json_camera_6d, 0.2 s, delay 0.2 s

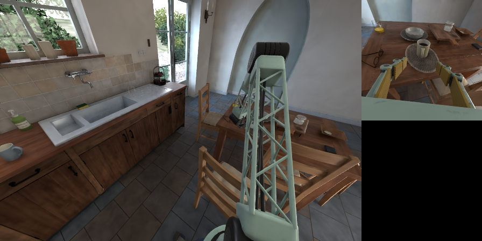R 654 41 1146, 69 17 71, 57 47 -67, 107. Head -22 35. Camera 1594, 0 -82 -57
{"arm": {"position": [0.654, 0.041, 1.146], "rotation": [0.447, -0.866, -0.223, 0.575, 0.469, -0.671], "gripper": 0.107}, "head": [-0.382, 0.609]}

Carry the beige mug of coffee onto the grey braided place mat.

{"arm": {"position": [0.653, 0.041, 1.145], "rotation": [0.450, -0.866, -0.220, 0.569, 0.468, -0.676], "gripper": 0.107}, "head": [-0.385, 0.610]}
